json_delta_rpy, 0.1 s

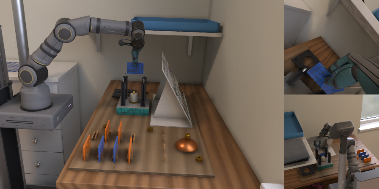R 512 185 1041, 0 3 -100, -5 100 3, 2, tips 13 31 105, 20 46 106, 5 45 105. Base. Camera 630 -1106 1344, -6 94 -34, 100 7 3

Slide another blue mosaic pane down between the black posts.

{"arm": {"position": {"x": -0.2, "y": 0.2, "z": -5.1}, "grip": 0.00}}
